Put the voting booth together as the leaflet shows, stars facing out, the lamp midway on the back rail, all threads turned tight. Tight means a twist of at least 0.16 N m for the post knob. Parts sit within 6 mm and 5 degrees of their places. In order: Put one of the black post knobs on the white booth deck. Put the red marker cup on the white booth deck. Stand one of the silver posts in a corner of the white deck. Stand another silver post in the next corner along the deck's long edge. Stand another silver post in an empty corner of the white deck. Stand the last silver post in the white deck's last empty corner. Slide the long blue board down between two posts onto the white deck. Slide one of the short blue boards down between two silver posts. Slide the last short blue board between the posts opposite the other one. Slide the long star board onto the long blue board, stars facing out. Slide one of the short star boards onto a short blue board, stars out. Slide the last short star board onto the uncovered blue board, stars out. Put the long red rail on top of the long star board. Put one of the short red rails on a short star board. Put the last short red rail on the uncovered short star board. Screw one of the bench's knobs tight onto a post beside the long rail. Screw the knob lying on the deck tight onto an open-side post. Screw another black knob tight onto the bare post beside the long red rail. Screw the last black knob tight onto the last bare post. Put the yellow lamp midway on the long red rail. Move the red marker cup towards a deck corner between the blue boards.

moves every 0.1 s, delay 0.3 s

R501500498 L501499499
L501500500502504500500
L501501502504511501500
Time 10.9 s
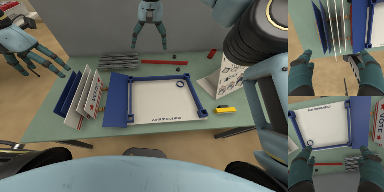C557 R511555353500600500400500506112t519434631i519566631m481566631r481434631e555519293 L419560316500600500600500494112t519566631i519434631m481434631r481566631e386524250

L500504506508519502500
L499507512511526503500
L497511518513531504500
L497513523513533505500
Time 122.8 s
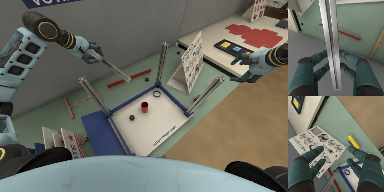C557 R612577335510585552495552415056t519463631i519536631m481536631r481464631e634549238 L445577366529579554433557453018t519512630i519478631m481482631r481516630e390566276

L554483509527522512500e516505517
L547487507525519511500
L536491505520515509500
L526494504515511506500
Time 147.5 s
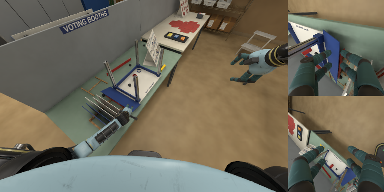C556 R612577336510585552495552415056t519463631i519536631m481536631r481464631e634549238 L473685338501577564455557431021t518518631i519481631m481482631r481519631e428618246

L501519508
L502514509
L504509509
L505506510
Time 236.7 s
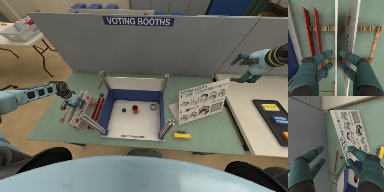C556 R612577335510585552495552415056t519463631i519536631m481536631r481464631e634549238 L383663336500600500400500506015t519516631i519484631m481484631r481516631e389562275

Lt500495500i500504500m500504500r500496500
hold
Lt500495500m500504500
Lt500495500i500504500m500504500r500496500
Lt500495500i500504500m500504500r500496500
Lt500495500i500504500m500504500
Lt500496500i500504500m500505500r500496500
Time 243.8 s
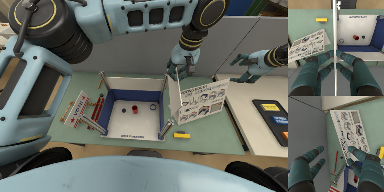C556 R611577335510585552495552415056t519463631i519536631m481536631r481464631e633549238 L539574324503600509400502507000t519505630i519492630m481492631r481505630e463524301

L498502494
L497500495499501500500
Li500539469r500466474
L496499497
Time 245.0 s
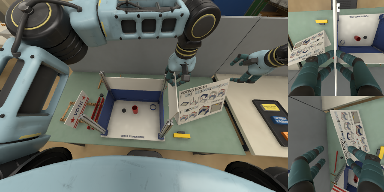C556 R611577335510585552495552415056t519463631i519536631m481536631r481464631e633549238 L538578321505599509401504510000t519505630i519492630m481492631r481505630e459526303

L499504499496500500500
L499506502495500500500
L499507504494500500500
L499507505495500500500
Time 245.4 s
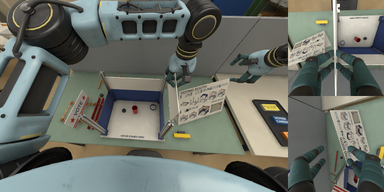C556 R611577335510585552495552415056t519463631i519536631m481536631r481464631e633549238 L538578320505600508400504509000t519505630i519492630m481492631r481505630e460526303

L499504505
L499502505
L498500504
L497500502500499500500
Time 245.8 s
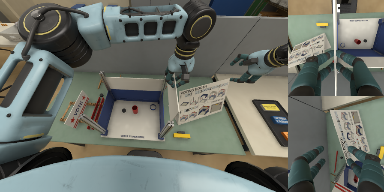C557 R611577335510585552495552415056t519463631i519536631m481536631r481464631e633549238 L538580322504600502400504508000t519505630i519492630m481492631r481505630e461528304

L497499501
L497499501500498500500
L497499501
L497499500500498500500
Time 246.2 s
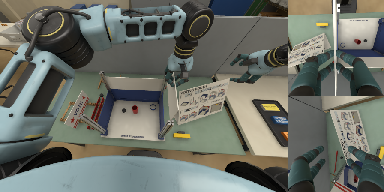C556 R611577335510585552495552415056t519463631i519536631m481536631r481464631e633549238 L538581323504600501400504508000t519505630i519492630m481492631r481505630e461529304

L497499500
L498499500
L499501500500500500500i500539468r500467475
L500502500500501500500
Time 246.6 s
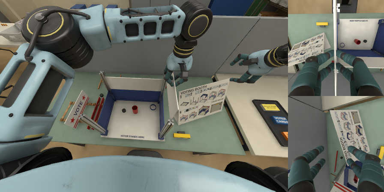C557 R611577335510585552495552415056t519463631i519536631m481536631r481464631e633549238 L538581324504600501400504506000t519505630i519492630m481492631r481505630e461529304

L500504500
L499504500
L499503499e503500499
L498502499500500500500e503499499
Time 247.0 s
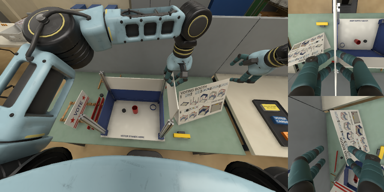C556 R611577335510585552495552415056t519463631i519536631m481536631r481464631e633549238 L538581324504600501400504507000t519505630i519492630m481492631r481505630e461530304

hold
hold
L499499498
hold
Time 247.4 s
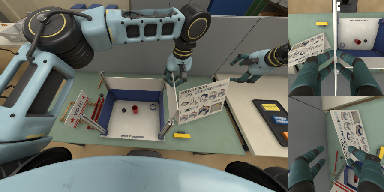C557 R611577335510585552495552415056t519463631i519536631m481536631r481464631e633549238 L538582324504600501400504507000t519505630i519492630m481492631r481505630e461530304

L499504498
L499514498499500500500
L499526498
L499535499
L499544499e502519505
L499551499e502522505
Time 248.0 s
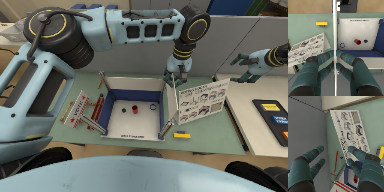C556 R611577335510585552495552415056t519463631i519536631m481536631r481464631e633549238 L538584324504600501400504507000t519505630i519492630m481492631r481505630e461530304

L499556498e504525505
L498556498e504525504
L498550498e504523503
L498541498e505520502
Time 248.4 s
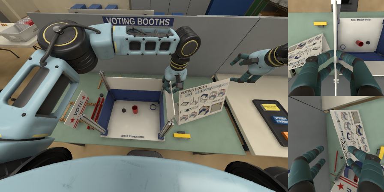C557 R611577335510585552495552415056t519463631i519536631m481536631r481464631e633549238 L538597324504600500400504507000t519505630i519492630m481492631r481505630e462536306

L498530498e504515501
L498522498
L499514499
L499507499
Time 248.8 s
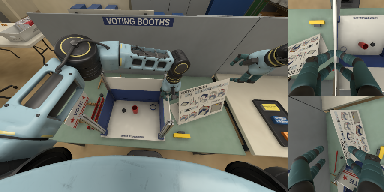C557 R611577335510585552495552415056t519463631i519536631m481536631r481464631e633549238 L538614324504600499400504507000t519505630i519492630m481492631r481505630e463544307

hold
hold
hold
L498499499500501500500t500480488i500532478m500531480r500474484
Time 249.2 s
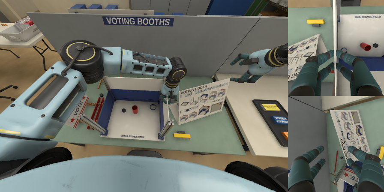C557 R611577335510585552495552415056t519463631i519536631m481536631r481464631e633549238 L538620324504600500400504507000t519505630i519492630m481492631r481505630e463546307

Lt500493497i500512495m500511495r500490496
Lt500501500i500499500m500499500r500501500
Lt500503500i500497500m500497500r500503500
Lt500505499i500495499m500495499r500505499
Lt500508500i500493500m500494500r500507500
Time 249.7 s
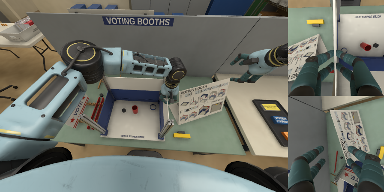C557 R611577335510585552495552415056t519463631i519536631m481536631r481464631e633549238 L538620324504600500400504508000t519505630i519491631m481492631r481506630e463546307

Lt500508501m500495500r500507501
Lt500505501i500498500m500497500r500505501
L499498499m500499500
L499487499i500501500
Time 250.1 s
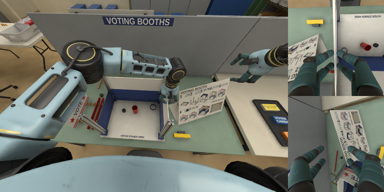C556 R611577335510585552495552415056t519463631i519536631m481536631r481464631e633549238 L538620324504600500400504508008t519510630i519486631m481487631r481511630e463546307

L497475499
L487469500
L474473501
L453489503e459488505
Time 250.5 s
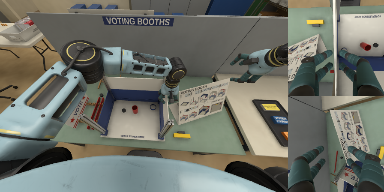C557 R611577335510585552495552415056t519463631i519536631m481536631r481464631e633549238 L538619324504600500400504508015t519515631i519484631m481484631r481515631e463546307

L436505505500499500500e444493504
L424518506500499501500e435499501
L419524506e432502496
L418527505
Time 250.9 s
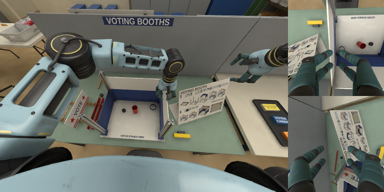C556 R611577335510585552495552415056t519463631i519536631m481536631r481464631e633549238 L532611325504600500400504508015t519515631i519484631m481484631r481515631e455542308

L418527505
L417527505
L417527505e440508477
L416527505
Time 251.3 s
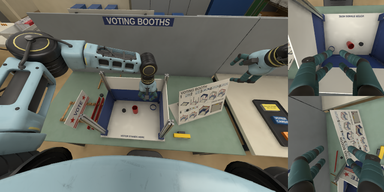C557 R611577335510585552495552415056t519463631i519536631m481536631r481464631e634549238 L511617327504600501400504507015t519515631i519484631m481484631r481515631e434541307

L417526506
L417524505
L416523505500500502500
L416522505e459509462
